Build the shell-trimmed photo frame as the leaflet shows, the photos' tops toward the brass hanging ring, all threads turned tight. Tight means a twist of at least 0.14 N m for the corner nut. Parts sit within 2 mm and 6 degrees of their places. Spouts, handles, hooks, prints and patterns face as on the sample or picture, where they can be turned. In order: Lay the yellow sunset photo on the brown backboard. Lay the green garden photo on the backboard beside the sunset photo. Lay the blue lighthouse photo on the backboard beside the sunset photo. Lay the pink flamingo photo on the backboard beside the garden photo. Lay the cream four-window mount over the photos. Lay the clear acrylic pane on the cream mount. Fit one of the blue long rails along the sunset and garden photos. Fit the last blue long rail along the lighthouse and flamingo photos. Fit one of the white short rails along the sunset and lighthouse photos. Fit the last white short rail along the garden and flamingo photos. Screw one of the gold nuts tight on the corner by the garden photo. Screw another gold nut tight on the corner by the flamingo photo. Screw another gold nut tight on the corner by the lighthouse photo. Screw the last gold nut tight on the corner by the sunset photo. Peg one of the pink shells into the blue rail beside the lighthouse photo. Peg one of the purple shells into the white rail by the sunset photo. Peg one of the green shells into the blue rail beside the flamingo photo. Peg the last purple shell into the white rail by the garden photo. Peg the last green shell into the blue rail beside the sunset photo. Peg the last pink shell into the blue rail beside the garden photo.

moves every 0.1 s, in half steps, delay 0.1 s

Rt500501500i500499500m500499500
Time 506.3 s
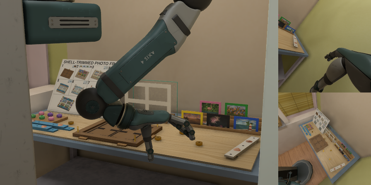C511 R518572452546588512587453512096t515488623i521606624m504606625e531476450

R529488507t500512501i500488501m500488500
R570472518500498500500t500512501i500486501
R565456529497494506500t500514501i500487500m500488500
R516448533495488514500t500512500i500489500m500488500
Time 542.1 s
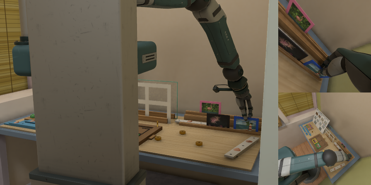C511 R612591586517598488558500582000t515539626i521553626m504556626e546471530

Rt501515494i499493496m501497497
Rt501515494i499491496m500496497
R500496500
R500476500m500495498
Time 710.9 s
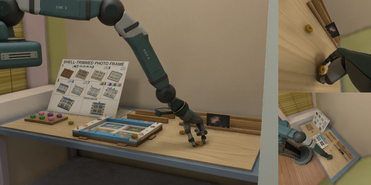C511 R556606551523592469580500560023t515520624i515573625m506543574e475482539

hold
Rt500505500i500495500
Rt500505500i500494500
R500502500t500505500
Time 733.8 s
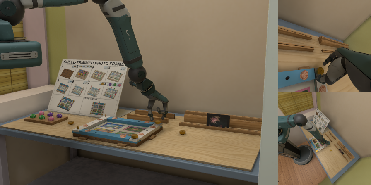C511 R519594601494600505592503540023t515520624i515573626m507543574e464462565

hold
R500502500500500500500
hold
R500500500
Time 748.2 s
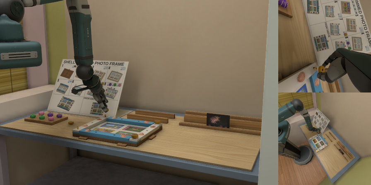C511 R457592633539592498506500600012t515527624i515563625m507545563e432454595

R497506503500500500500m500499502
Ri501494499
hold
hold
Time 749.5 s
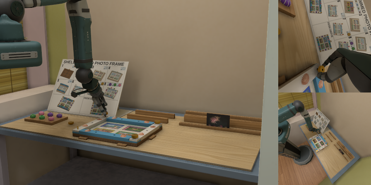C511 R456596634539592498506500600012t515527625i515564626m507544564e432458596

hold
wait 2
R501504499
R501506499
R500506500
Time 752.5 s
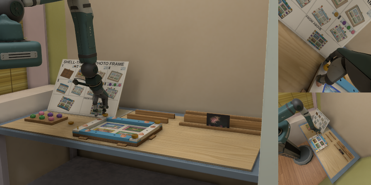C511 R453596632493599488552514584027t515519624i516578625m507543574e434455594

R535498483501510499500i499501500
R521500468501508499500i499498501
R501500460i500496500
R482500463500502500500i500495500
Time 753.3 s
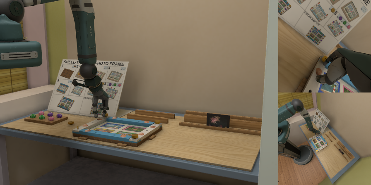C511 R450596625493599489553513583023t515519624i515572625m507543574e434453593

R502502545
R522502539i500503501
R535500521500504500500i499505501
R541500502500508500500i499505501
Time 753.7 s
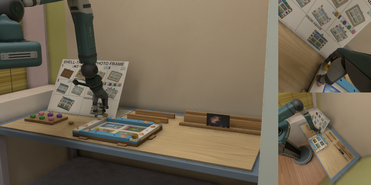C511 R453596632493599488552514584024t515519624i516573626m507543574e433455594

R537500480501510499500i499503500
R522500463500508500500
R501500457i499499499
R481500461i500497499
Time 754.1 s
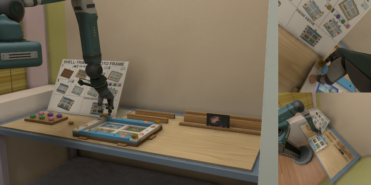C511 R457596627492599488557514581027t515519624i514578626m507543574e437454592

R466502475500496500500i500496499
R459500495500492500500i501496500
R463500520500490500500i501497500
R477502541500490500500
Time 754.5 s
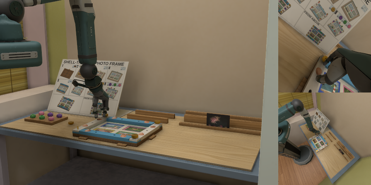C511 R451596624493599488554514583024t515519624i515573625m507543574e436453592

R501502547i501502501
R522502539500500500500
R536500519500506500500i499505501
R541500502500508500500i499504500
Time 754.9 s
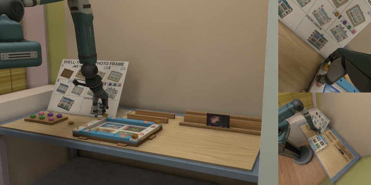C511 R452597632493599488552514584024t515519624i516572626m507543574e433455595

R534500480500510500500i499502500
R519500464500508500500
R501500457500506500500
R484500461500502500500i500497500
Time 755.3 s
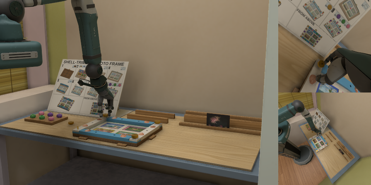C511 R457597628492599489557514581027t515519624i515578626m507543574e437455592

R466500475500496500500i500496499
R456500495500492500500i500495499
R461502522500490500500i501497500
R479502541500490500500i501499500
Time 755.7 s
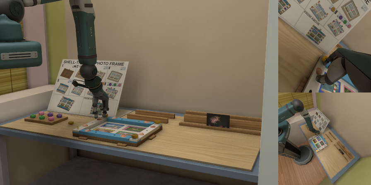C511 R450597625493599489554514583023t515519624i515571625m507543574e434454593

R502502545
R522502539i500504501
R535500521500504500500i499506501
R543500503500508500500i499506501
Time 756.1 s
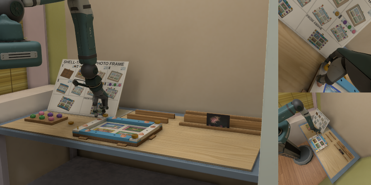C511 R452597632493599488552514585023t515519624i516571625m507543574e433455595

R541500481500510500500i499503500
R534500469500510500500
R521500476500508500500i499499500
R509500490i500499500
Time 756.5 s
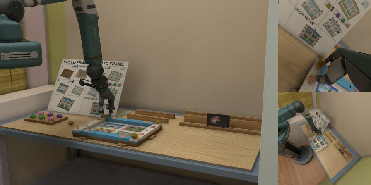C511 R459597628492599489557514581025t515519624i515576626m507543574e438455592

Ri500498500
hold
hold
hold
R485498484
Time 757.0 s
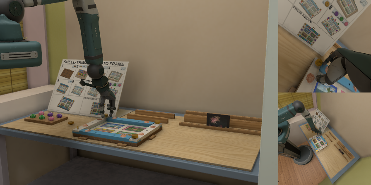C511 R460597628492599489558514580025t515519624i515574626m507543574e438455591

R469496472500498500500
R458496475500494500500
R454500491500492500500
R461502516500490500500
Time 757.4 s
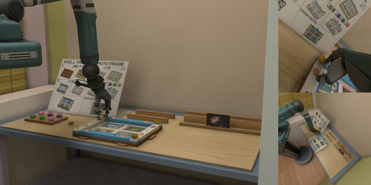C511 R454596623492599489556514582024t515519624i515574625m507543574e437454592

R475502537500490500500i501501500
R498502547i500503500
R519502541i500505500
R535500526500504500500i499507501
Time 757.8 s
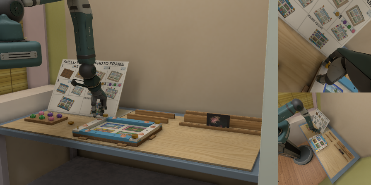C511 R451597631493599488551514585023t515519624i516571625m507543574e433455595

R541500508500508500500
R536500484500510500500i499503500
R522500466500510500500
R504500460i500498500
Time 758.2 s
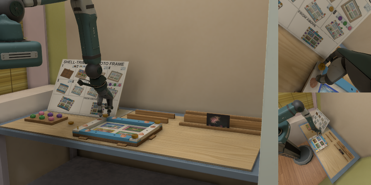C511 R457597630492599489555514582026t515519624i515578626m507543574e436455593

R488500460i500496500
R471500463500498500500i500495500
R467500473i501495500
R498500490500502500500
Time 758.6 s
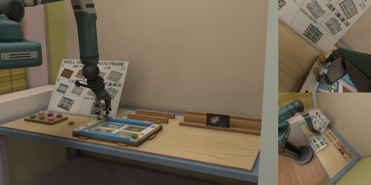C511 R453597622492599489556514581025t515519624i515574626m507543574e437454592

R533500508500506500500i500499500
R544500529i500501500
R532500548500496497500
R503504554503474484500
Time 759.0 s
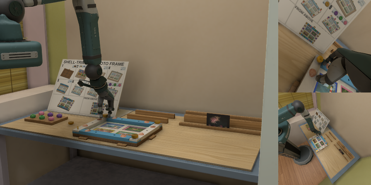C511 R460597627492599489558513581025t515519624i515574626m507543574e438455591

R478508548505450467500
R475508528500428452500
R481506509491416441500
R486506498494416430500
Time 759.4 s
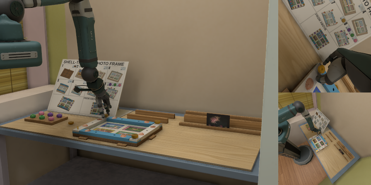C511 R457598634527596493518503598025t515519624i515574626m507543574e433459596

R484506494498424425500
R490504496500452449500
R496502499500480479500
hold
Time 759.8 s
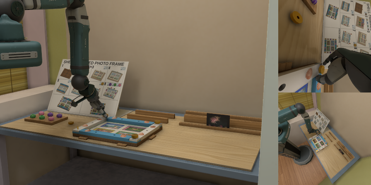C511 R456598634560580508482504598025t515519624i515574626m507543574e431465598

R501500499500500500500
Rt500506500i500493500
Rt500512500i500487500
Rt500504500i500496500
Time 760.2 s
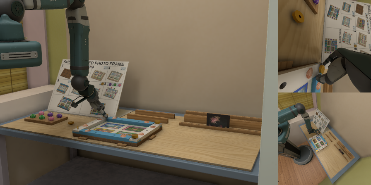C511 R457598633560580508482504598020t515522625i515571626m507543574e431465598

Rt501510498i501490497m500500499
Rt502520494i503480493m500500497
Rt503531488i505470487
R500498500500504506500t503531487i505470486m500500497
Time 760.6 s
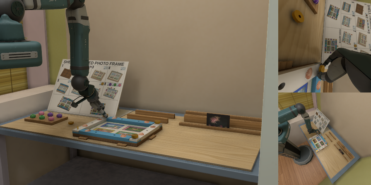C511 R457598634560580508482504598010t515529624i515564625m507544572e432465598

R504496501499528531500t503531487i505470486m500500497
R509494505497554557500m500500497
R510494504502568564500m500500497
R511496502507570558500t504531487m500500497
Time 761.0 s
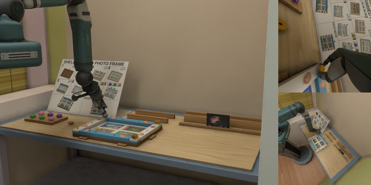C511 R457598634532595494512502599009t514530624i517564625m507544568e433460596

R510496501514570550500
R510498498516570544500t506531487m500500497
R510498495523570540500
R508498494529570537500
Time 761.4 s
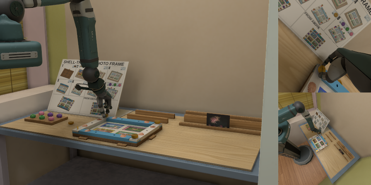C511 R457598634500600496552503585008t512530624i518563625m507544565e435458594

R507500493534570534500t509530487i503471487m500501498
R505502491540570533500
R502504489551570533500
R502504489558566528500
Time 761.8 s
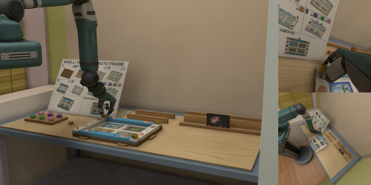C511 R457598633481594527586503550009t512530624i517563625m507545563e438461593

R502504491541542518500t510529488i504472488
R501502496
Rt509525490i504476490
Rt507524492i504478492
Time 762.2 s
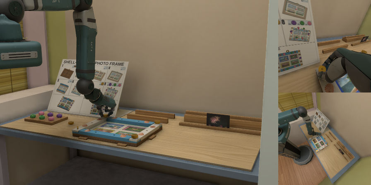C511 R457598633482583553596503528009t515530624i515563625m507545562e440468593

Ri504477491
Rt506526490i503475490
Rt503514496i501487496
Rt500500499i501500500
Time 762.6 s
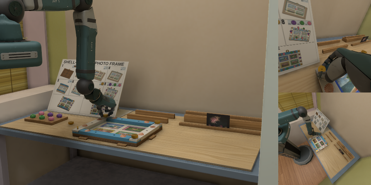C511 R458598633482583553596503528009t515529624i516563625m507545562e440468593

Rt500498500i501502500
Rt501497500i501504500
Rt501494500i500506500m500499503
Ri499506500m500499506
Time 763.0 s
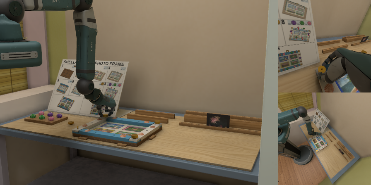C511 R458598633482583553596503528016t516525624i517568625m507544563e440468593

Rt500497500i499503500m500500506
Ri499500500m500500506
R500498503493492496500m499500506
R500498506475476489500
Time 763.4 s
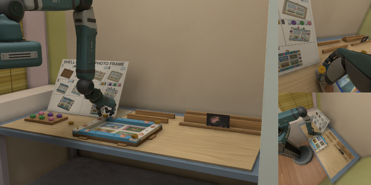C511 R458598633481583552596503529020t516522624i516571625m507544570e440468593

R500496508462462482500t499501500
R500496508461454481500m500500501
R498496509458444475500
R495496509456428465500
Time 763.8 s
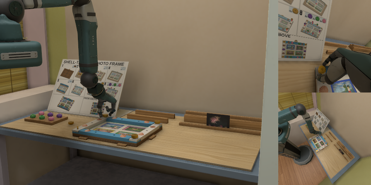C511 R458598633483596520582502558019t515523624i516571625m506543574e438461593

R493498510458414457500
R490498508463410451500
R489500503472410445500
R486502501480410439500
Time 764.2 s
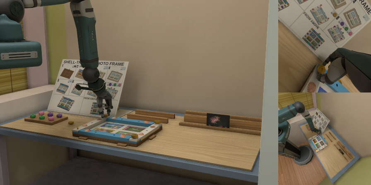C511 R457598634515599493533502594019t515523624i516571625m506543574e434458595

R489504498487430448500
R493502499494464471500
hold
hold
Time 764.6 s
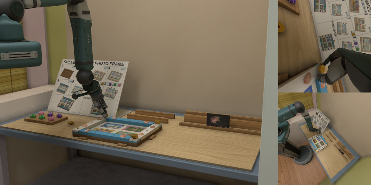C511 R457598634540592496503503600019t515523624i516571625m506543574e432460597

R500500500500500500500
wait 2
Rt500509500i499496500
R500500500
Rt501503500i500496500
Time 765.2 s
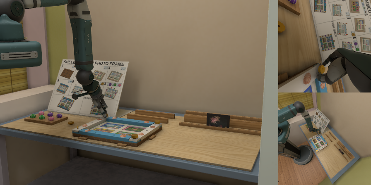C511 R457598634540591496502503600014t515527624i515569625m506543574e432460597

Rt500497500i500495500
Ri500497500
R500500500499504504500t501512497i501490497m500500499
R503500500501524520500t502521494i503483494m500500497
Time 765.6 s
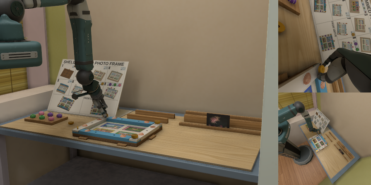C511 R457598634540592496503503600014t515526624i515566626m506543574e432460597

R507498501506544535500t502516496i502486496
R508496500509556541500t503517495i503485495m500500497
R508498500512558540500t504520494i503482494m500500497
R507498498515560537500t505523492i503479492m500500497
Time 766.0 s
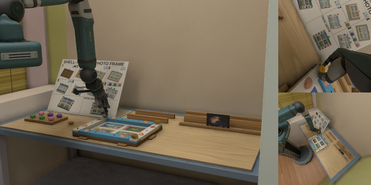C511 R457598634515598492532503595010t513529624i516564625m506543570e434458595

R507498495519560533500t505525492i503478492m500500497
R507500495523558531500t505518495i502485495m500500497
R505500494526558528500t506514496i501489496m500500497
R505500491531558528500m500500497
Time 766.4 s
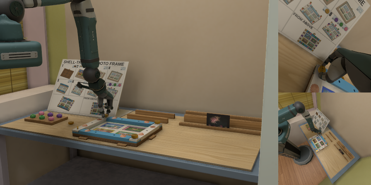C511 R457598634490599505567503574009t512530624i517563625m506544566e437459594

R505502491535560526500
R504504490544560526500t507515496i501486496m500501498
R502504489547554523500t508519494i502483494
R502504491532536515500t508522493i502480493m500501499
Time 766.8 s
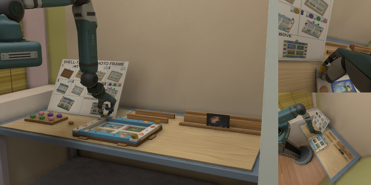C511 R457598633480590538591503541009t512530624i516564625m506544563e439465593

Rt509525491i503476491
Rt509527490i504473489
Rt510530487i506471487
Ri505471487
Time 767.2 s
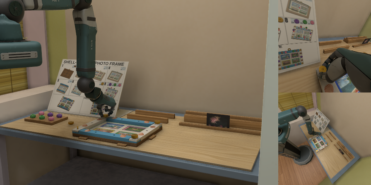C511 R457598633481585549595504532009t512530623i516564625m506545563e439466594

hold
Rt505516495i503485495
Rt500499500i501500500
Rt500498500i500502500
